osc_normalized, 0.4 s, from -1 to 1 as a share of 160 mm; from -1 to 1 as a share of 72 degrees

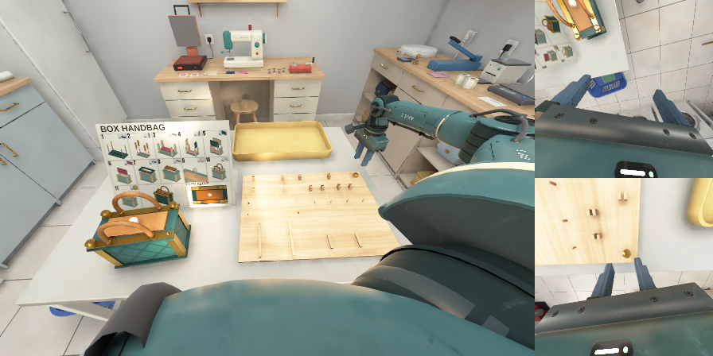R 415 -623 107, -1 0 -100, 96 -26 -1, 36. L 475 377 426, 0 0 -100, -61 79 -1, 110. Base. Head -29 46. Camera 100 -40 583, 61 -34 -72, -49 -87 0

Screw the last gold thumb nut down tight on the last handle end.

[-0.005, -0.075, -0.217, 0.004, 0.004, 0.037, 0.35, 0.000, 0.000, 0.000, 0.000, 0.000, 0.000, -1.00, 0.000, 0.000, 0.000, 0.000, 0.000]
